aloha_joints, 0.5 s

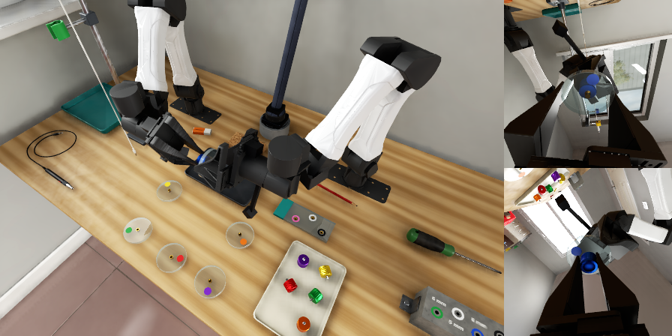R joints 23 7 136 -53 22 21, 340 -6 170, -1 100 0, -94 -1 34, 24. L joints 23 -2 142 -49 23 -21, 343 19 176, 1 -100 -1, 94 0 35, 69. Camera 618 312 634, -53 -35 -77, -54 84 -1
[0.394, -0.031, 2.478, -0.861, 0.401, -0.370, 0.92, 0.395, 0.114, 2.370, -0.924, 0.388, 0.361, 0.32]

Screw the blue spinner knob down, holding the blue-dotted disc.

[0.428, 0.005, 2.641, -1.059, 0.428, -1.468, 0.78, 0.373, 0.281, 2.326, -1.041, 0.366, 1.458, 0.27]
